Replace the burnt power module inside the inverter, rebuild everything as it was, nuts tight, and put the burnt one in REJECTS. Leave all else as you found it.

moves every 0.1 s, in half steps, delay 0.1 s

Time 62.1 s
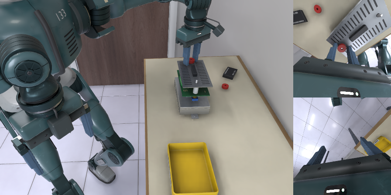C542 R455599319501600500567499574110e387553285 L535613421500600500417500444032e516572493

L500500500500478500500
L498500499500442500500
L498500499500408500500
L500500500499390502492
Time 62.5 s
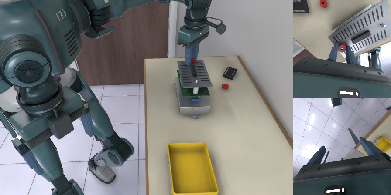C542 R455599319501600500567499574110e388553285 L535613421500600500445500416025e516572492

L500500500499386502500
L500500500500388500500
L500500500500386500500
L500500500499386502500
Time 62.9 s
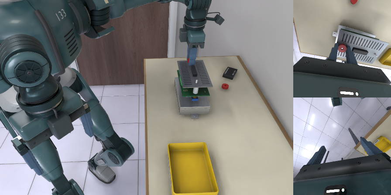C542 R455599319501600500567499574110e387553285 L535613421500600500526500403025e516572492

L500500500499386502500
L499500502500386500500
L499500502500386500500
L499500502500388500500
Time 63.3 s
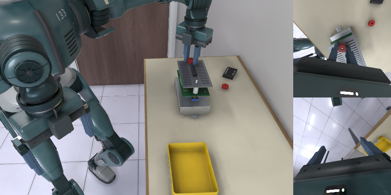C542 R455599319501600500567499574110e387553285 L535613421500600500589500454025e516573492

L499500502500386500500
L499500502500386500500
L499500502500388500500
Re500502500 L499500502500386500500e497492503
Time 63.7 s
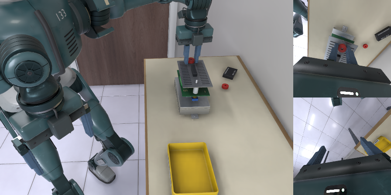C542 R455599319501600500567499574110e387553285 L535613421500600500594500534025e516573492

L499500502500386500500
L499500502500386500500
L497500500499386502500
L497500500499386502500
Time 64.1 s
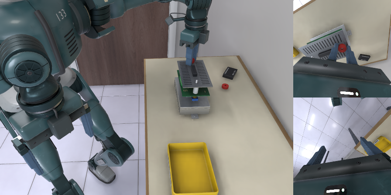C542 R455599319501600500567499574110e388554285 L536613421500600500537500593025e516572492

L497500500499386502500
L497500500499388502500
L497500500499386502500
L497500500499386502500
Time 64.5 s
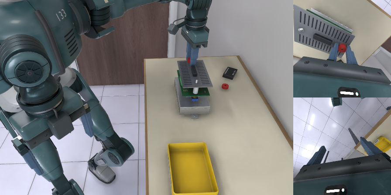C542 R455599319501600500567499574110e388554285 L535613421500600500456500590025e516572492

L497500500499388502500
L497500500498386499500
L497500500500392500500
L497500500499432502500
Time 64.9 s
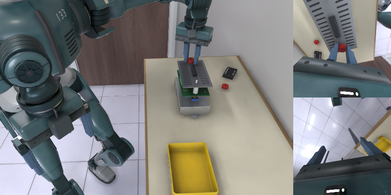C542 R455599319501600500567499574110e388554285 L535613421500600500404500529025e516572492

hold
L498500499500496500500
hold
hold
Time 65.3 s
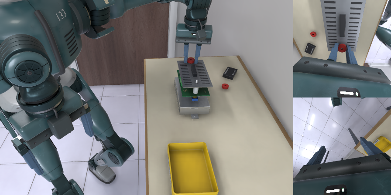C542 R455599319501600500567499574110e388554285 L535613421500600500402500518025e516572492

L498500499500546500510
L498500499500588500507
L500500500500606500500
L500500500500606500500
